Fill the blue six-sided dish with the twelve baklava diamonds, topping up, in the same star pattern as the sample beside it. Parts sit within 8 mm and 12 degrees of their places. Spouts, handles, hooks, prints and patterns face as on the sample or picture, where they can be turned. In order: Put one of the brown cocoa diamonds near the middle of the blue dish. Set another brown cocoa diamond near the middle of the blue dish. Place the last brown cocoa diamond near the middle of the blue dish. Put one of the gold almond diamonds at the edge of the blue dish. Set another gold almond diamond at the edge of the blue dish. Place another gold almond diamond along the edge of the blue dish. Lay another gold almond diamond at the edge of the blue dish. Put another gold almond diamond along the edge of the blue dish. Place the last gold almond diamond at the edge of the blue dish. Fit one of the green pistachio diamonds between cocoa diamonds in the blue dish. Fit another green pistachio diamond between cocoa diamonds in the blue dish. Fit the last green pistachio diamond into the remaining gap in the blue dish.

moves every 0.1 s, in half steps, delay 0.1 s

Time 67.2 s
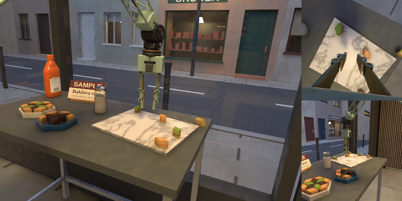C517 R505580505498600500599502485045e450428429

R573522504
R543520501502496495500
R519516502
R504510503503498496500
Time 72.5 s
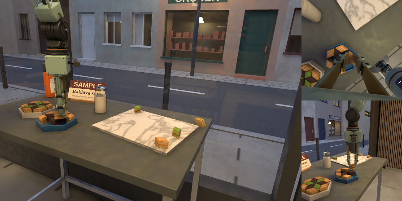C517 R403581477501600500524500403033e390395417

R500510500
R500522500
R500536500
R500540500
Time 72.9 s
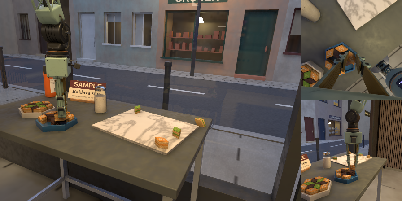C517 R402585477500600500524500403033e391398421

R500534500501500502500
R500524500
R500514500
R498508501
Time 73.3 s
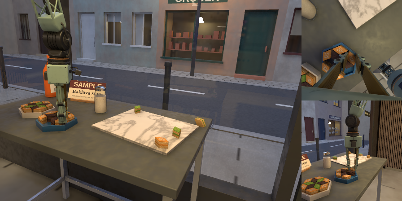C517 R403591477499600500524500403033e392401425

hold
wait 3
R499502498
hold
hold
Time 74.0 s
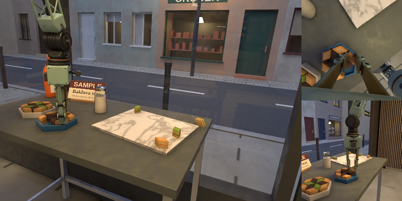C517 R402591477500600500524500403033e392401425

hold
R500502500500500500505
hold
hold
hold
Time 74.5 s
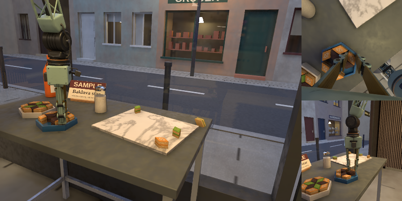C517 R402592477500600500524500403038e392401426

hold
hold
R502480499
R507460497
R531446487500504500500
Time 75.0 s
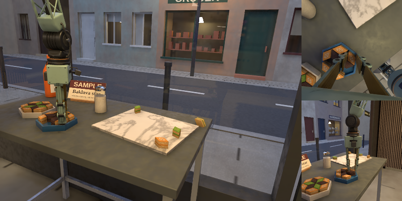C517 R403588476500600500524500403038e392399422

R561450479500506500508
R586464472500508500500
R595478467500508500500
R599492465497508499500
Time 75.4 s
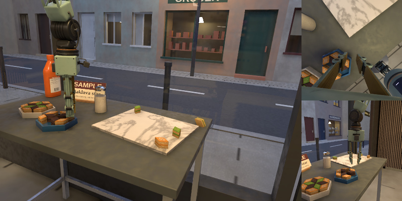C517 R419580471499600501519501402046e400394413

R601498465496508497500
R601500465498508496500
R601502465498506496500
R601500465498506496500
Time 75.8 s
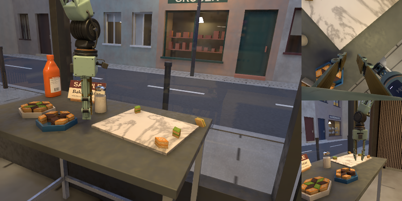C517 R439579464498600501514501401046e412394408

R601502466498508496500
R601502465498508496500
R602502464498508496500
R601502465498508496500
